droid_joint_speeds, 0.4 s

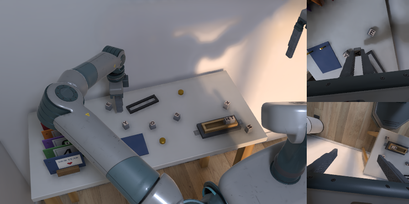R joints -7 123 24 110 -54 91 -151, 441 -450 312, 0 0 -100, 0 100 0, 128. L joints 113 28 -124 87 -68 70 117, 676 194 78, 0 0 -100, 93 -37 0, 19. Torso joints 592. Base. Camera -157 427 1083, 60 -27 -76, -43 -90 -1

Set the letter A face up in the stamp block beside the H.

[0.00, 0.00, 0.00, 0.00, 0.00, 0.00, 0.00, 0.00, -0.01, -0.18, 0.25, 0.37, -0.10, 0.03, -1.11, 0.99, 0.000, 0.000, 0.000, 0.000]
